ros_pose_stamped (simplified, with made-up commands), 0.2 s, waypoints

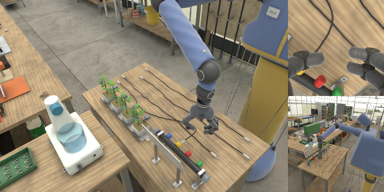R 721 38 992, 0 0 -100, -65 76 0, 40, tips 0 -32 159, 15 30 160, -15 30 160. Base. Camera 1276 453 1849, -38 -63 -67, -81 58 -8
pose: {position: {x: 0.7210, y: 0.0381, z: 0.9917}, orientation: {x: -0.345, y: 0.939, z: 0.002, w: 0.000}}
gripper: {position: 0.0398}
thumb: {thumb_x: 0.0000, thumb_y: -0.0320, thumb_z: 0.1586}
index: {index_x: 0.0152, index_y: 0.0305, index_z: 0.1599}
middle: {middle_x: -0.0152, middle_y: 0.0303, middle_z: 0.1601}
base: {forward: 0.0000, left: 0.0000, turn_left: 0.000}

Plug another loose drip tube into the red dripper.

pose: {position: {x: 0.7081, y: 0.0708, z: 0.9903}, orientation: {x: -0.487, y: 0.874, z: 0.002, w: -0.001}}
gripper: {position: 0.0395}
thumb: {thumb_x: 0.0000, thumb_y: -0.0316, thumb_z: 0.1585}
index: {index_x: 0.0152, index_y: 0.0306, index_z: 0.1598}
middle: {middle_x: -0.0152, middle_y: 0.0310, middle_z: 0.1600}
base: {forward: -0.0001, left: 0.0000, turn_left: 0.001}
